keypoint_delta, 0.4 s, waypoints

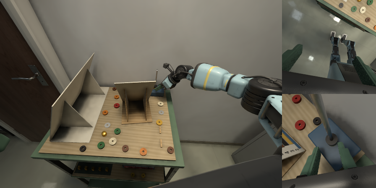R 114 479 583, -52 77 36, 56 -1 83, 38. L -276 173 66, 0 100 0, 98 0 20, 110. Base. Head -12 43. Camera 561, 0 68 73, 100 0 0

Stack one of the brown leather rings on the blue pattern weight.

R484498361499505450472505473 L500500500500499499500499499 B500500500
